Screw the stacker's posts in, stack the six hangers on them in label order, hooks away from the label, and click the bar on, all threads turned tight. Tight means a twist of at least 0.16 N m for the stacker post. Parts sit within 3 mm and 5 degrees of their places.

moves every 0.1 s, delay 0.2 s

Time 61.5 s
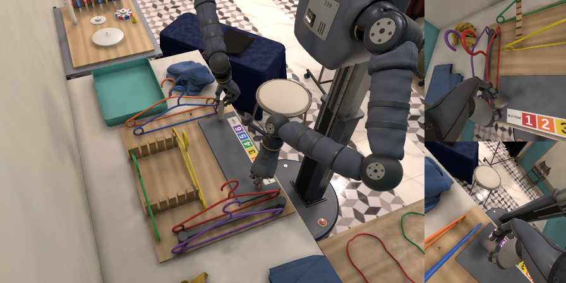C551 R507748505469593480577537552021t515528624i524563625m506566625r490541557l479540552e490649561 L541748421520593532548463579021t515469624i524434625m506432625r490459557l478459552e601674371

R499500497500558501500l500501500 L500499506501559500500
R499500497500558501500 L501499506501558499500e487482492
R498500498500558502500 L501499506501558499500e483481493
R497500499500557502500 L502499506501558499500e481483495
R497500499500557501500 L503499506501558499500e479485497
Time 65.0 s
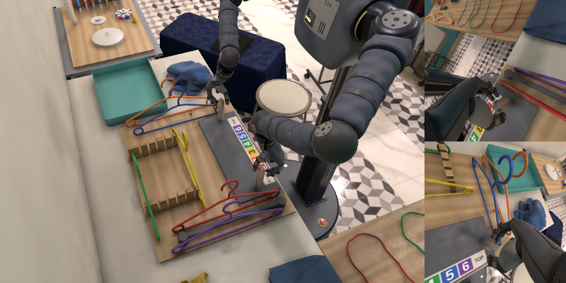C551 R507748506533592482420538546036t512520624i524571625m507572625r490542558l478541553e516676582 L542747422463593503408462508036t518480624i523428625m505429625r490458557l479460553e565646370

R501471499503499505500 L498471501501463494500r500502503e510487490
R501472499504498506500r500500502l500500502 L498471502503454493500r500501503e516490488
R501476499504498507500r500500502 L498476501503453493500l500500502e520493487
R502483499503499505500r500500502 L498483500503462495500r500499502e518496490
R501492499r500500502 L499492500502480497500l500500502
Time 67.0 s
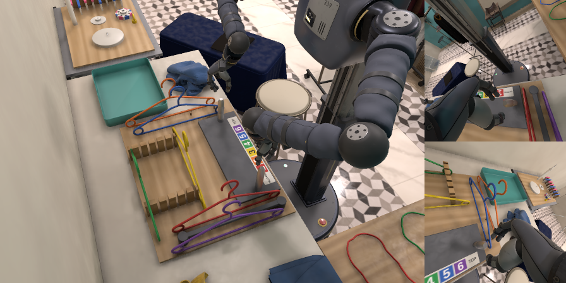C551 R507729506522597488414525545037t515521624i524572625m506573625r490540566l478539560e512674580 L540728420485598484437478425033t516477624i524430625m506429625r490460566l479461560e577640362

L472485473510467498500t500496500m500504500e519496493
L471485473510467498500t500499500i500501500m500501500e515497495
L471485473509467498500t501493498i500504499m500503499r500500499l500500499e513498496
L473486475509468498500t500498500i500501500m500501500r499500500e514498496
L475486476508470499500t501492498i499503499m500504499r500500499l500500498
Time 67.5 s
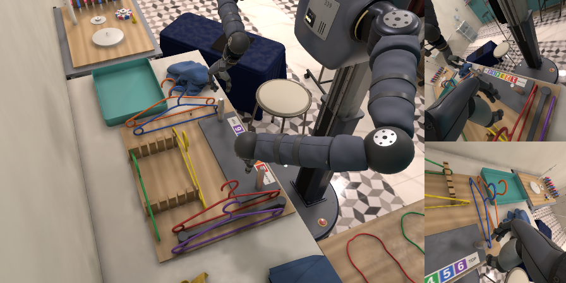C551 R507729506522597488414525545037t515521624i524572625m506573625r490540566l478539560e512673580 L526720407495600495488494401021t515471624i524436625m506435625r490460566l479461560e587638359

L480489481506476499500t501488497i499505499m500506498r500500497l501500497
L486493486505483499500t499503501i500498501m500499501r500500501l500500501
L493496493503491500500t499507502l500500502
Li501496501r500500502l500500502
Lm500499500
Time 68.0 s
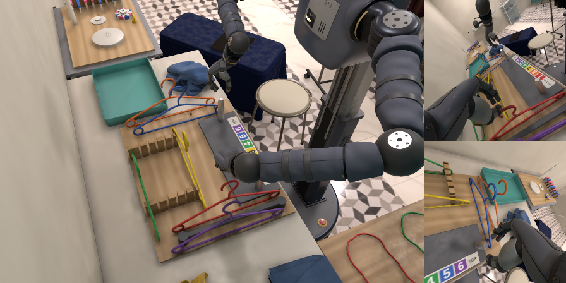C551 R507729506522597488414525545037t515521624i524572625m506573625r490540566l478539560e512674580 L515714397498600506533506406006t516461622i523441624m506440623r490460564l479461557e592638357

hold
R501500500t500503500i500497500m500496500
R502498499499497504500i500496500
R504495498499493510500t500504500m500495500
R506492498498488516500i500496500m500496500
R508489497497484521500t500503500 L501501501
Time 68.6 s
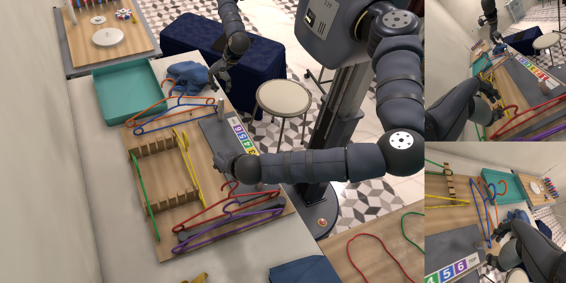C551 R507729506520597488413523544032t515523624i524570625m506570625r490540566l478539560e512674580 L514714396497600508538508408019t515470624i524436625m506436625r490460566l479461559e593638357

R510488497496482524500t500499500i500501500m501500500e504498508 L500508501
R510489497496481525500t501504500i499499500m500498500r500500499l501500499e504497509 L500516501
R509489497495481525500t500501500i500499500m500499500r500501500l501500500e506497511 L499519500
R508489497495481525500t500503500i500498500m500498500e507497512 L499519501
R508488498496481526500t501509498i500495499m500495498r500501498l500500498e507496513 L499517501499500500500
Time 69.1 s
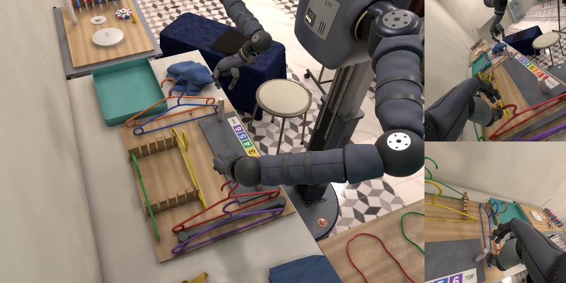C551 R510724504487598484402489516026t515526624i524568625m507567625r490540566l479539560e514673583 L514717396497600508537508408019t515470624i524436625m506436625r490460566l479461559e592639358

R508489498496481526500t500501500i500499500m500499500r500499500l499500500e507495514 L500514501t500496500i500504500m500504500
R508489498495480526500t500498501i500501501m500502501r500499501l500500501e505492513 L500508501t500495500
R508489498495480525500i500503501l500500501e503491511 Lt500495500i500505500m500505500
R507489498495481525500e502491510 Lm500502500
R507490498495481525500m500501500e500491508 Lt500496498i499502499m500502499
